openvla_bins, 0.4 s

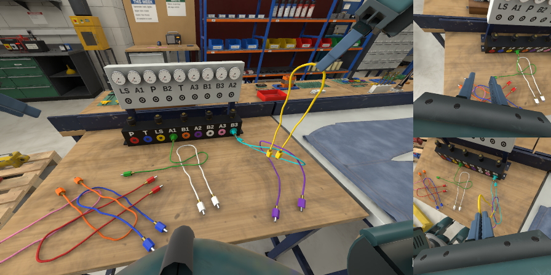R 258 -161 302, -37 54 76, 69 -39 61, 3. L -423 -61 319, 7 30 95, 99 7 -9, 32. Base. Camera 455, 0 -77 -63

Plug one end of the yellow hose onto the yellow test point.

73 160 94 122 82 88 1 128 128 128 128 128 128 75 128 128 128
